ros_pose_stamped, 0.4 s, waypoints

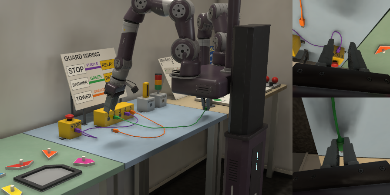R 261 -403 52, 3 -28 -96, 96 26 -4, 15. L 392 287 169, 32 5 -95, -15 99 1, 34. Base. Camera -800 1648 640, 57 -79 -23, -81 -59 1
right_pose: {position: {x: 0.2607, y: -0.4029, z: 0.0517}, orientation: {x: 0.599, y: 0.788, z: -0.102, w: 0.098}}
right_gripper: {position: 0.0148}
left_pose: {position: {x: 0.3919, y: 0.2867, z: 0.1692}, orientation: {x: -0.073, y: 0.984, z: 0.016, w: 0.162}}
left_gripper: {position: 0.0338}
base: {forward: 0.0000, left: 0.0000, turn_left: 0.000}

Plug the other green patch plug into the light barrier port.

right_pose: {position: {x: 0.3268, y: -0.3721, z: 0.0766}, orientation: {x: 0.404, y: 0.910, z: -0.068, w: 0.065}}
right_gripper: {position: 0.0000}
left_pose: {position: {x: 0.3923, y: 0.2865, z: 0.1690}, orientation: {x: -0.073, y: 0.984, z: 0.015, w: 0.162}}
base: {forward: -0.0001, left: 0.0000, turn_left: 0.000}
